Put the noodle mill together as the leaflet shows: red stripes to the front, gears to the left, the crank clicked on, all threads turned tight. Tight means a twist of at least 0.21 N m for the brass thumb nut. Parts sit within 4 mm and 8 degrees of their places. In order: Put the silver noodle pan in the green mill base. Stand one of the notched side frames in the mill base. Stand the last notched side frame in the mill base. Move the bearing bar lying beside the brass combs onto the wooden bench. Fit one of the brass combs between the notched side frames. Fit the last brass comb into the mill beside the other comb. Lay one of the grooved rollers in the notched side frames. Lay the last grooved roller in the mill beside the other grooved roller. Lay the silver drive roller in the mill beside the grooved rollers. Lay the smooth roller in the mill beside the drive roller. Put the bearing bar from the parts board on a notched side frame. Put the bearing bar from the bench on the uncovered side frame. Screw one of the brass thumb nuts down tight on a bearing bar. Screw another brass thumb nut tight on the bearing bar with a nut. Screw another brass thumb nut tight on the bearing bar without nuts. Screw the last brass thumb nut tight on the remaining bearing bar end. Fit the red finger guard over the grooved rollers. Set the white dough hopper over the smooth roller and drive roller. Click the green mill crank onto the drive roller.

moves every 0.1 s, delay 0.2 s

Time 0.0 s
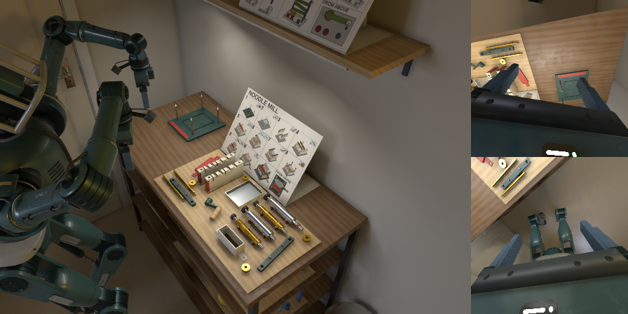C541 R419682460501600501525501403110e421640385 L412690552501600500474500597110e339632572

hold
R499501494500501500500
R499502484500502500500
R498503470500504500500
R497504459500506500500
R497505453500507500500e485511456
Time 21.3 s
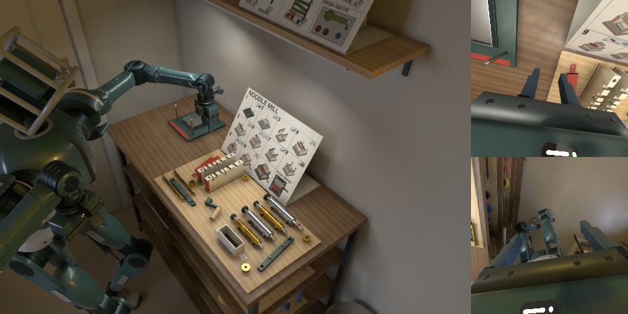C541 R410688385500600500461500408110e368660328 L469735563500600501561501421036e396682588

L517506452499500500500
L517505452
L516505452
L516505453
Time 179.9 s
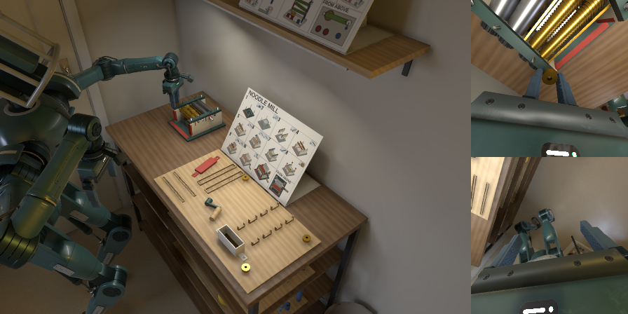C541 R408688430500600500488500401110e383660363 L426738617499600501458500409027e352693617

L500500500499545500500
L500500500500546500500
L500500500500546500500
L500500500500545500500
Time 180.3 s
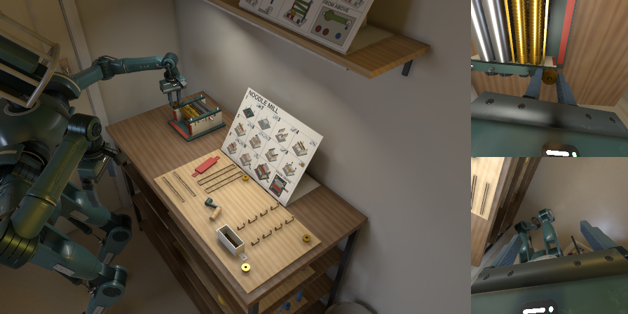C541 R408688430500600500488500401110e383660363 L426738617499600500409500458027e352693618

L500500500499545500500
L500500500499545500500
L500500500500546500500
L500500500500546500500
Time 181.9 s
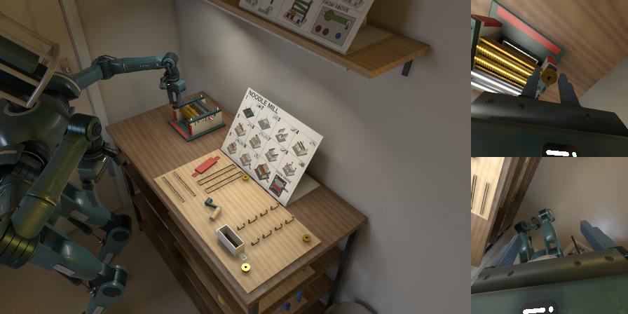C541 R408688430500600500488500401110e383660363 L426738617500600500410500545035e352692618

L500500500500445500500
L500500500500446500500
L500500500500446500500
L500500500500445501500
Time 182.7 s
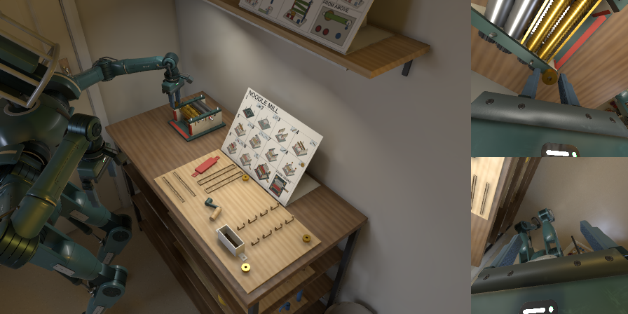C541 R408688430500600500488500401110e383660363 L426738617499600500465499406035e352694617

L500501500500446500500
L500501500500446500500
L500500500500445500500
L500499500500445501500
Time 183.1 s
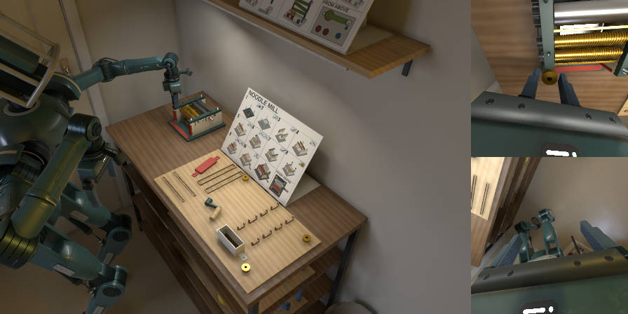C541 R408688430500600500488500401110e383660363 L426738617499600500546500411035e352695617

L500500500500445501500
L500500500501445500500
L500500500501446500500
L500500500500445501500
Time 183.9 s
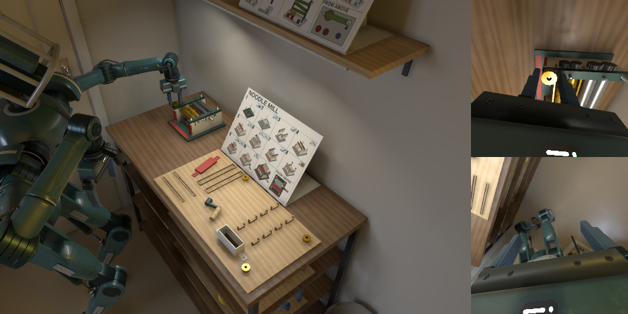C541 R408688430500600500488500401110e383660363 L426738617499600499578501563035e353698616

L500500499500489500500
L500500500
hold
hold
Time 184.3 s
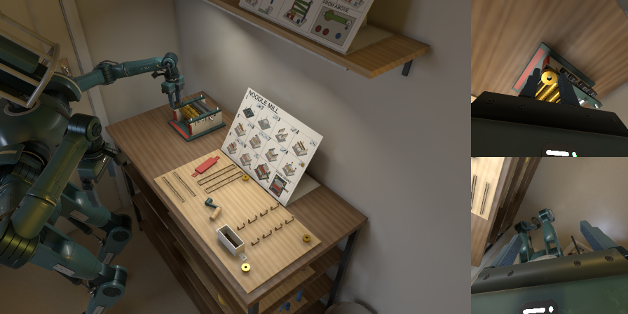C541 R408688430500600500488500401110e383660363 L426738617500600499548501588035e353698616

hold
L500500500500510500487
L500500500500529500500
L500500500500542500500
L500500500500545500500
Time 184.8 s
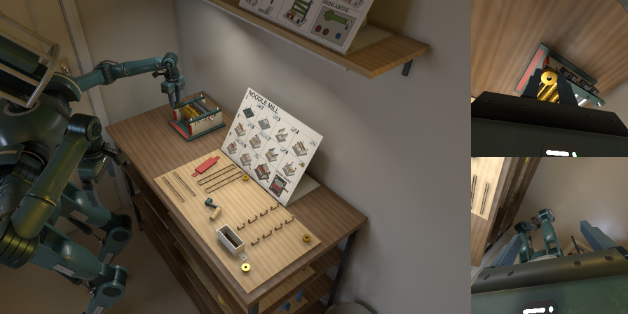C541 R408688430500600500488500401110e383660363 L426738617500600499558501581027e353698616

L500500500500545499500
L500500500500545499500
L500500500500546499500
L500500500500546499500
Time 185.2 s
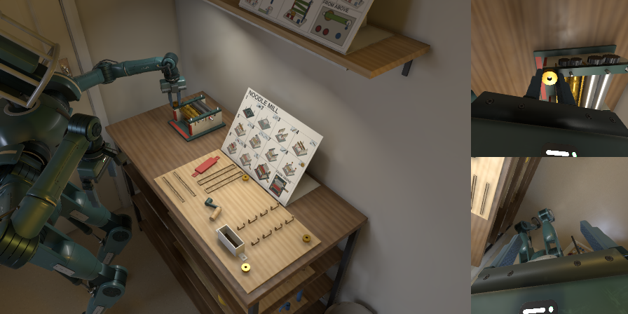C541 R408688430500600500488500401110e383660363 L426738616500600499597501526025e353697616

L500500500500545499500
L500500500500545499500
L500500500500545499500
L501500500500545500500
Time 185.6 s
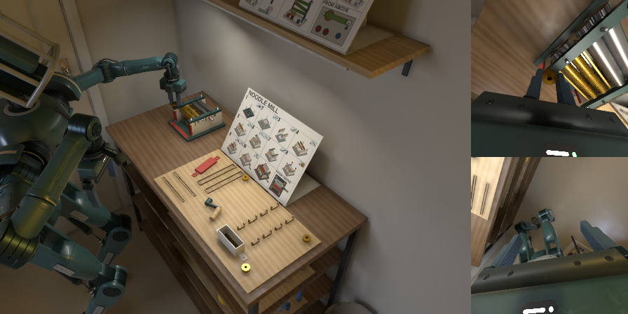C541 R408688430500600500488500401110e383660363 L426738616500600500591500458025e352696617

L501500500500546500500
L501500500500546499500
L500500500500545499500
L500500500500545499500
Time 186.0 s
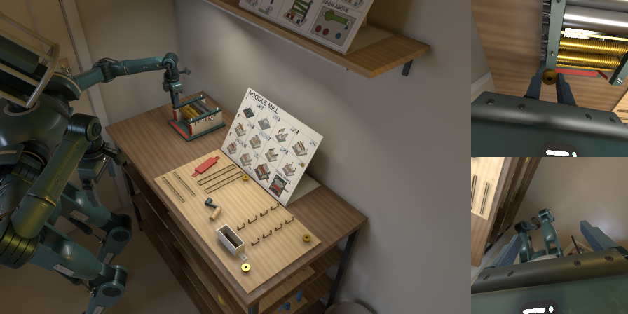C541 R408688430500600500488500401110e383660363 L426738616499600500543500410025e352695617

L500500500500545499500
L501500500500545499500
L501500500500546500500
L500500500500546500500
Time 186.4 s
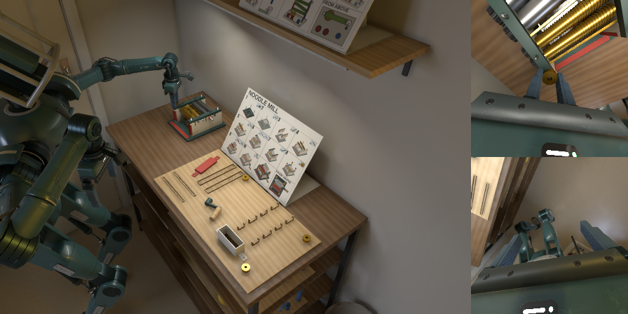C541 R408688430500600500488500401110e383660363 L426738617500600500467500406025e352694617

L500500500499545499500
L500500500499545499500
L500500500500545500500
L500500500500546500500
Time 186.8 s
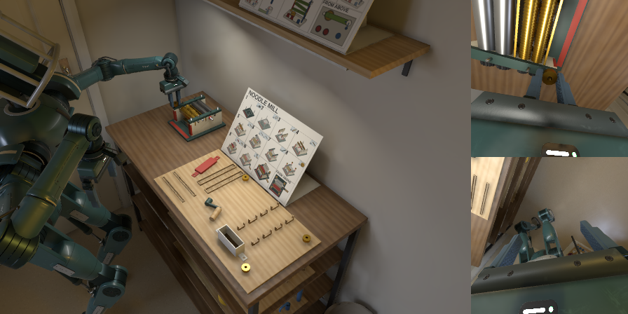C541 R408688430500600500488500401110e383660363 L426738617500600499419500442025e352694617

L500500500500546500500
L500500500500545499500
L500500500500545499500
L500500500500546499500
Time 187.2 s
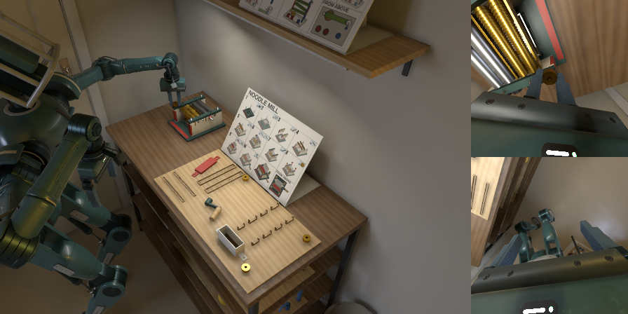C541 R408688430500600500488500401110e383660363 L426738617500600499400500507025e352693617

L500500500500546500500
L500500500500545500500
L500500500500545500500
L500500500500539500500
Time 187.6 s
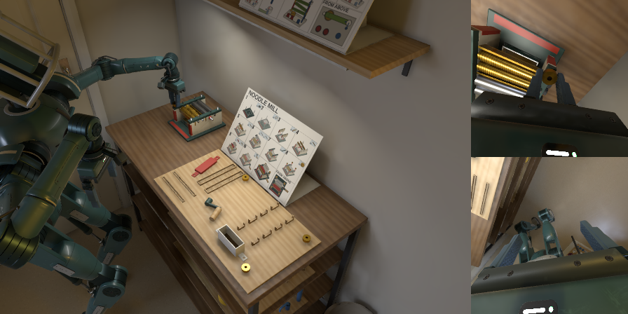C541 R408688430500600500488500401110e383660363 L426738617500600499434500575025e352693618

L500500500500521500500
hold
hold
L500500500500477500510
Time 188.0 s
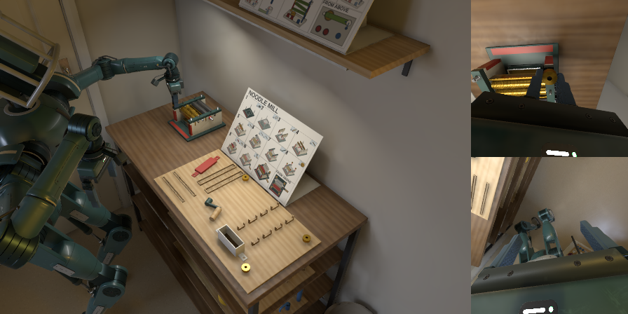C541 R408688430500600500488500401110e383660363 L426738617499600499465500594025e352693618

L500500500500454500500
L500500500500447500500
L500500500500446500500
L500500500500445501500
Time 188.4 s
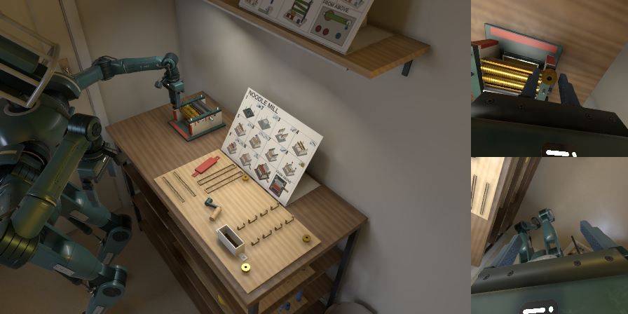C541 R408688430500600500488500401110e383660363 L426738617500600499428500569035e352693617

L500500500500445501500
L500500500501446500500
L500500500501446500500
L500500500500446501500
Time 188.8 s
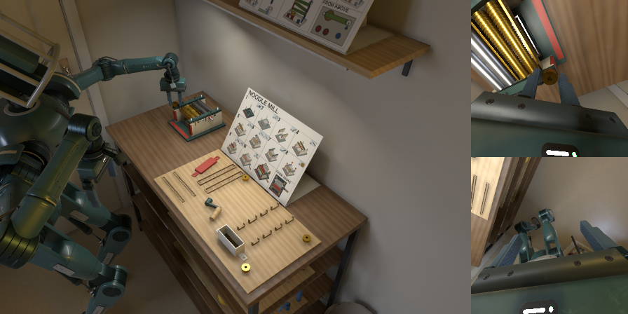C541 R408688430500600500488500401110e383660363 L426738617500600499400499494035e352694617

L500500500500446501500
L500500500501445500500
L500500500501446500500
L500500500500446500500
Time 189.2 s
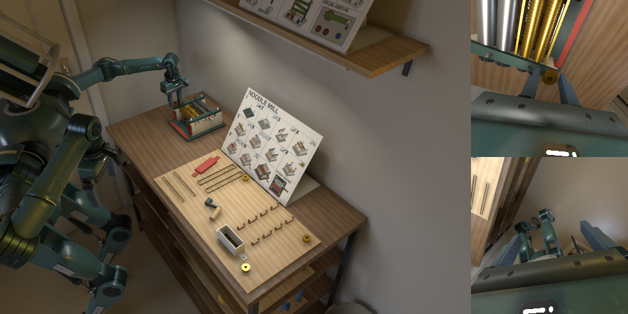C541 R408688430500600500488500401110e383660363 L426738617499600500446500416035e352695617

L500500500500446500500
L500500500500446501500
L500500500500446501500
L500500500501446500500
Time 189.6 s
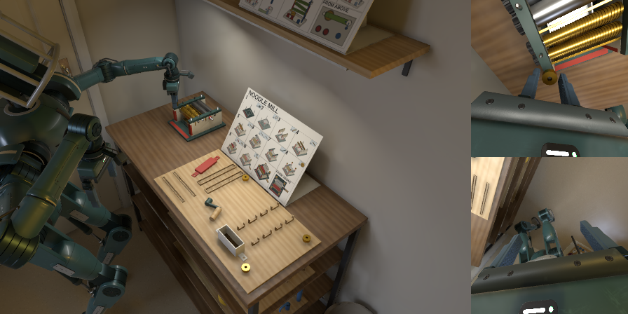C541 R408688430500600500488500401110e383660363 L426738617499600500515500401035e352696617

L499500500501446500500
L500500500500446501500
L500500500500446501500
L500500500500446500500
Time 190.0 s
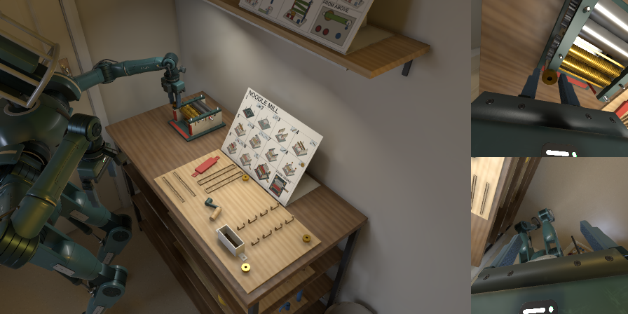C541 R408688430500600500488500401110e383660363 L426738617499600500583501444035e353697617

L500500500501445500500
L500500500501445501500
L500500499500450501500
L500500500500469500500
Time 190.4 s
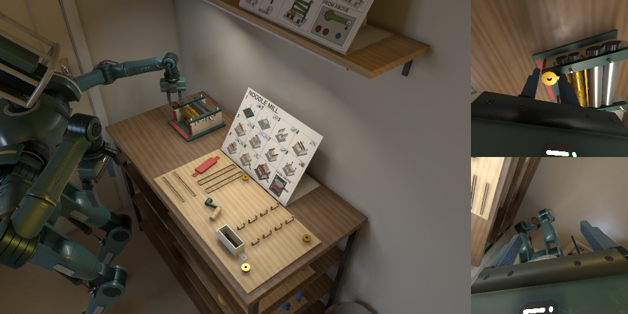C541 R408688430500600500488500401110e383660363 L426738617499600500597501524035e353698616

hold
hold
hold
L500500500500500500480
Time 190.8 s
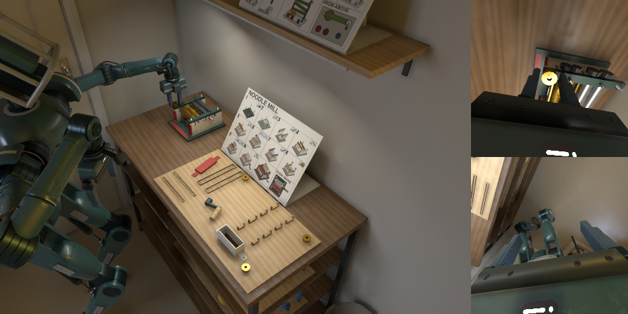C541 R408688430500600500488500401110e383660363 L426738617499600499582501558035e353699616

hold
hold
hold
hold
hold
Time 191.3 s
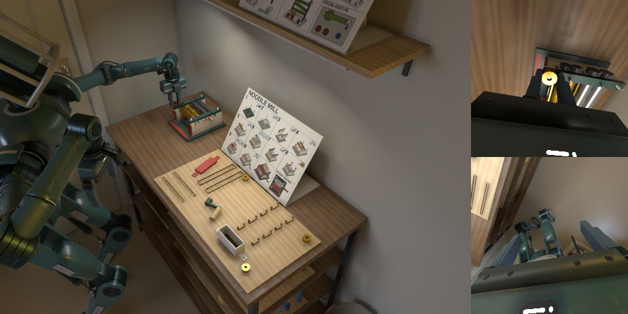C541 R408688430500600500488500401110e383660363 L426738617499600499582501558026e353699616

L500500500500511500500
L500500500499530500500
L500500500499542500500
L500500500500545500500
L500500500500546500500
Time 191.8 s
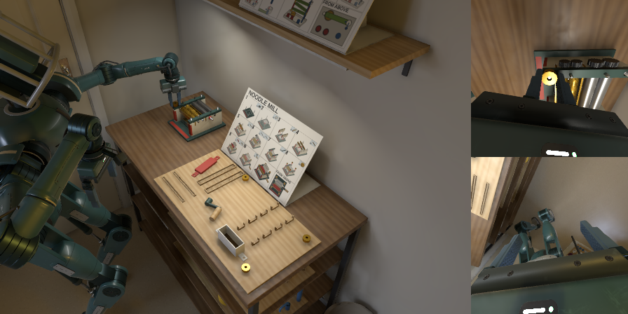C541 R408688430500600500488500401110e383660363 L426738617499600499595501531026e353698616

L500500500499547500500
L500500500499546500500
L500500500499546499500
L500500500499546499500
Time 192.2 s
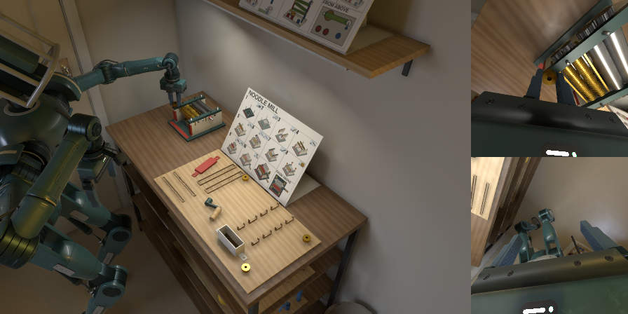C541 R408688430500600500488500401110e383660363 L426738617498600500589501454025e353697616

L500500500499546499500
L500500500500546500500
L500500500500546500500
L500500500499546500500
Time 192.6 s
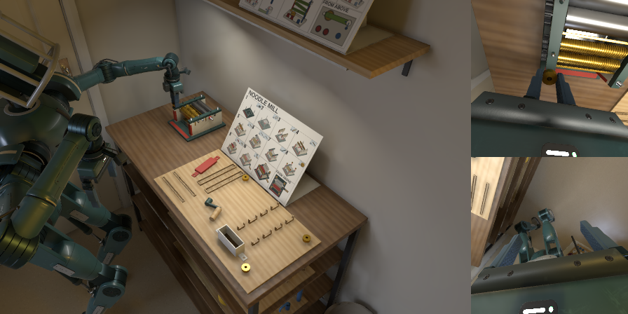C541 R408688430500600500488500401110e383660363 L426738617498600500546501411025e353696617

L500500500499546500500
L500500500499546499500
L500500500499546499500
L500500500499546500500
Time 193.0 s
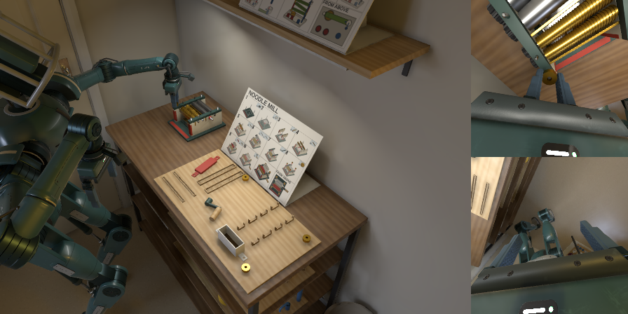C541 R408688430500600500488500401110e383660363 L426738617499600501478501403025e353695617

L500500500500546500500
L500500500500546500500
L500500500499546500500
L500500501499545499500
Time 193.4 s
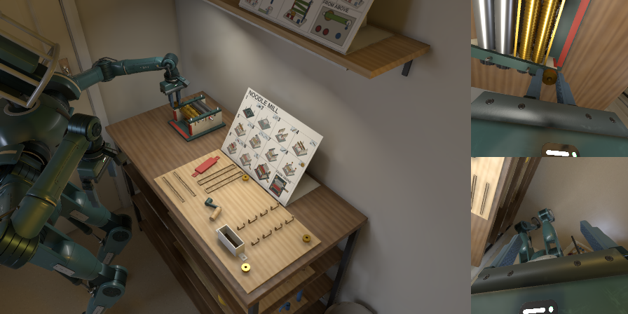C541 R408688430500600500488500401110e383660363 L426738616500600501420500440025e352695617

L500500501499537499500
L500500500500528500500
L500500500500523500500
L500500500500521500500
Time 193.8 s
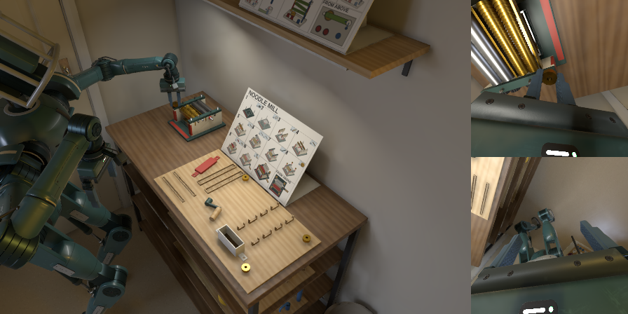C541 R408688430500600500488500401110e383660363 L426738616500600500400500497025e352694617

L500500500500520500500
L500500500500521500500
L500500500500521500500
L500500500500520500500
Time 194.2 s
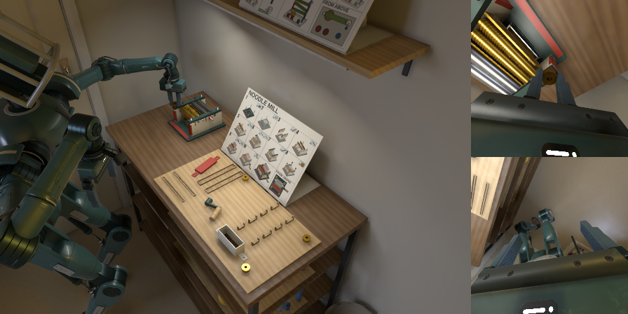C541 R408688430500600500488500401110e383660363 L426738616500600500406500533025e351694617

L500500500500514500500
hold
hold
L501500500500506500500
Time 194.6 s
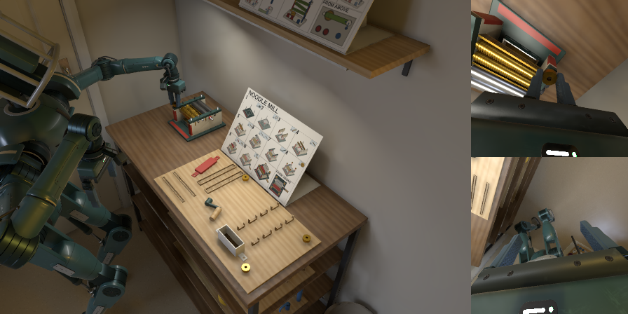C541 R408688430500600500488500401110e383660363 L426738616500600500414500551025e351693618

L501500500500512500500
L500500500500514500500
L500500500500513500500
L500500500500508500500
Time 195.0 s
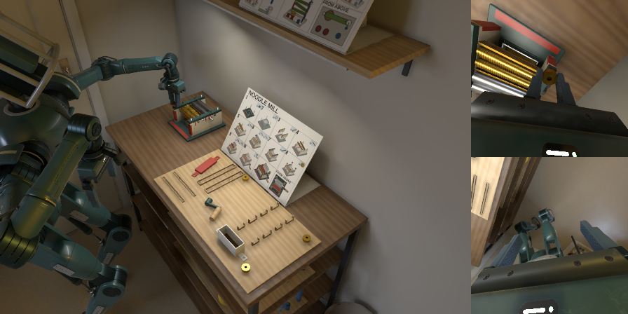C541 R408688430500600500488500401110e383660363 L426738616500600500422500562025e351693618

hold
hold
L501500500500501500516
hold
hold
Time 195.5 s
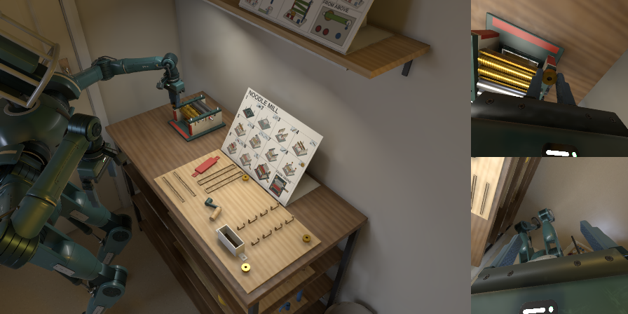C541 R408688430500600500488500401110e383660363 L426738616500600500426500567025e352693618

L500500500500501500500
hold
L499497500
L499494500
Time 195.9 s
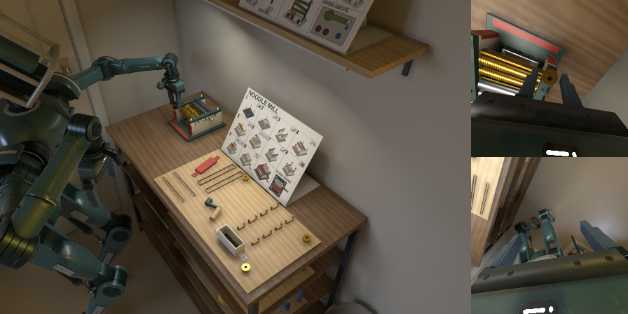C541 R408688430500600500488500401110e383660363 L426738616500600500427500568041e352693617

L500487500
L502481498500498500500
L509482489500489500500
L517487480500479500500
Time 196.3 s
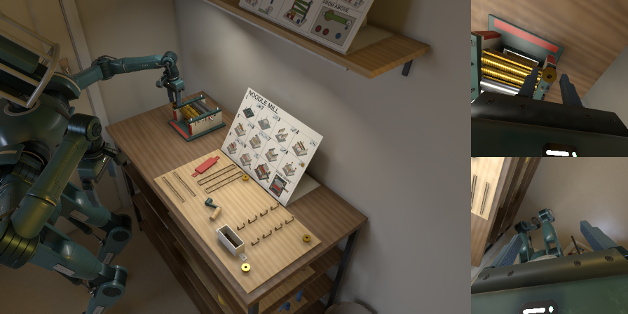C541 R408688430500600500488500401110e383660363 L426734616500600500426500568041e352692617

L524495473500472500500
L528501468500468500500
L528504466500466500500
L527504467500467500500
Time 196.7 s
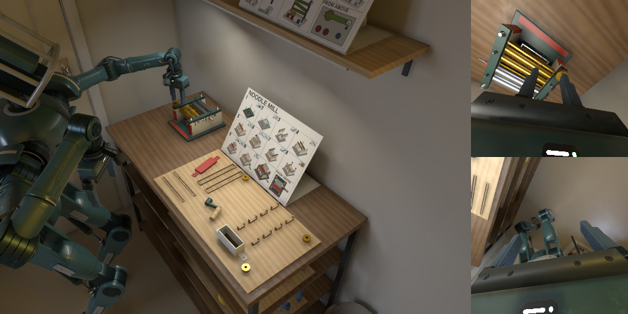C541 R408688430500600500488500401110e383660363 L435730607500600500408500539041e364694613

L521503474500474500500e522497488
L514502483500483500500e512496493
L506500493500491500500
hold
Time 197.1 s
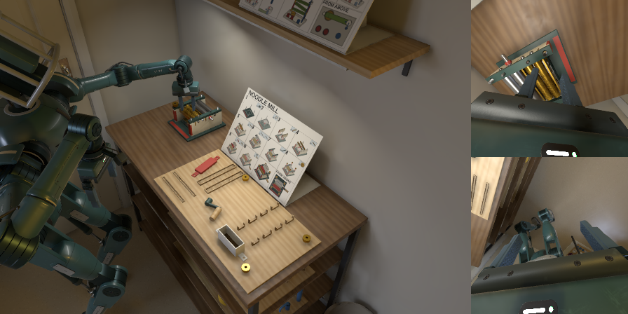C541 R408688430500600500488500401110e383660363 L445731595500600500400500500041e373695608

hold
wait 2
L500501500
L500501501
hold
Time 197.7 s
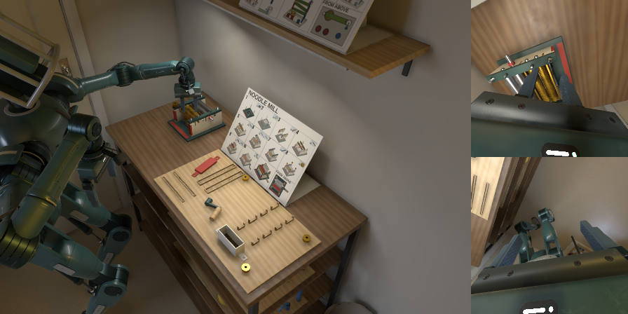C541 R408688430500600500488500401110e383660363 L446731593500600501400500492041e375695607

hold
hold
B503498495
B511494482
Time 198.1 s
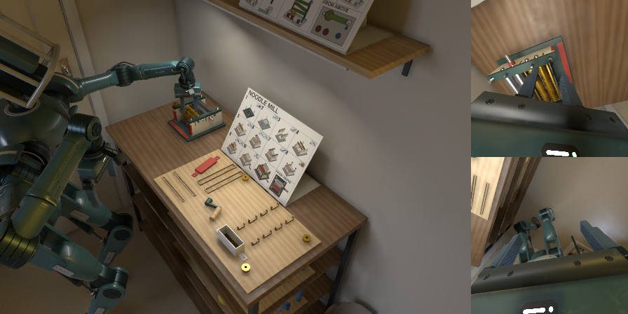C541 R408688430500600500488500401110e383660363 L446731594500600500400500492041e375695607

B521487465
L502501498500500500500 B529481450
B535478441
B535477439
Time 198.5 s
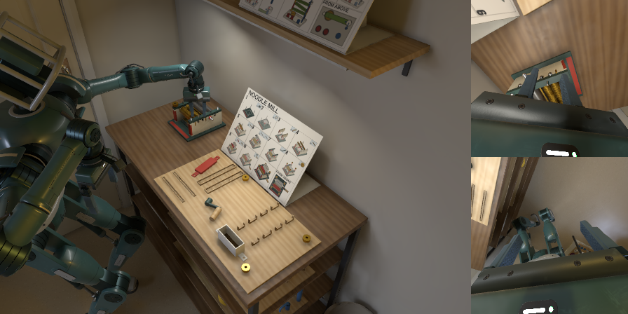C541 R411688418500600500478500402110e380660355 L465732578500600500400500502041e395695598

B532479445
B525484457
B516491473
hold
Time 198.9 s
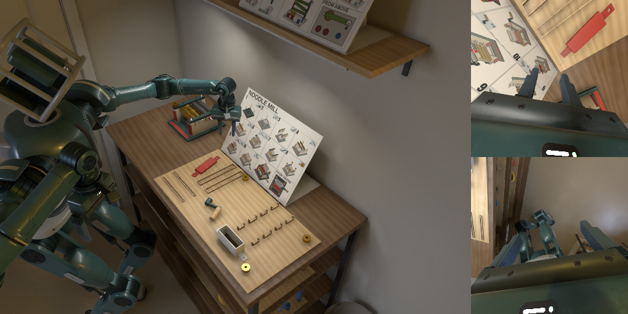C541 R414688399500600501464501407110e374660343 L491732548500600500401500517041e422695582

hold
hold
hold
hold
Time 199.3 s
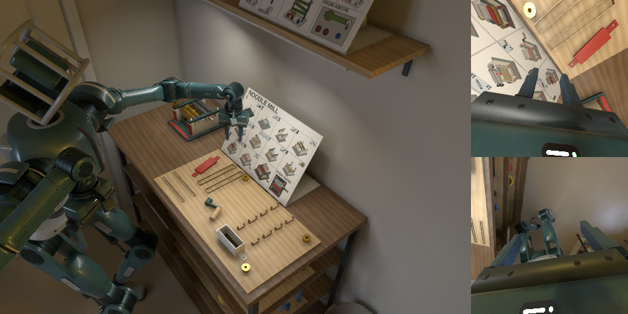C541 R414688396500600500461500408110e371660339 L496731543500600500402500520041e431695576

hold
hold
hold
L503506493500493500494
L506512486500485500500
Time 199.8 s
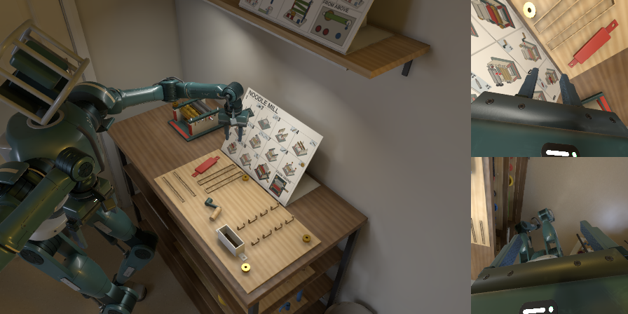C541 R414688396500600500461500408110e371660339 L496731543500600500402500520041e430695576

L510519478500477500500
L513523471500471500500
L514525468500468500500
L513525469500468500500
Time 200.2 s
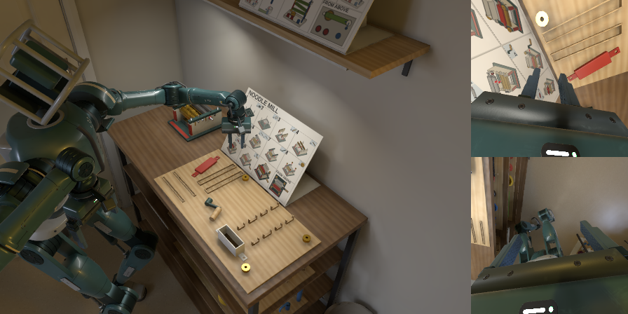C541 R414688396500600500461500408110e371660339 L500739534500600500401500487035e435699569

L513526469500468500500
L513525470500469500500
L511519476500476499500
L507512485500484499500
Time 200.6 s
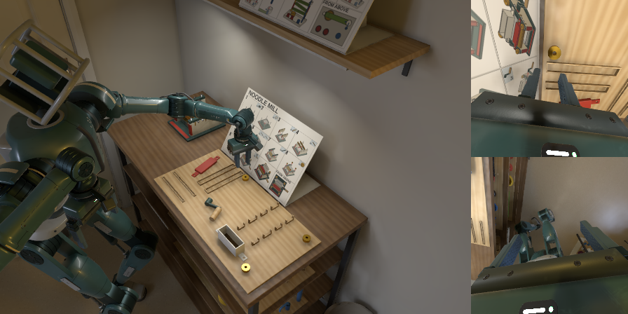C541 R414688396500600500461500408110e371660339 L505749522499600500415499447035e439702559

L503505493500492499500
hold
L500500500
hold
